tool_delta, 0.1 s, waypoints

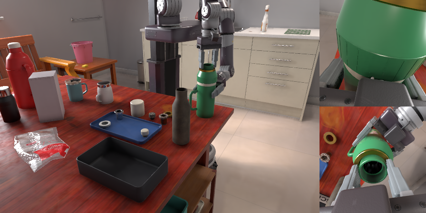R 206 265 1018, -1 100 1, 97 0 24, 50. L 195 390 1005, -63 22 -74, -76 0 65, 87. Base. Camera 1252, -1 41 91, 100 3 0

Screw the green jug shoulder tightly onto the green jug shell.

R499500512499500502491 L500500500499501500486 B500500500
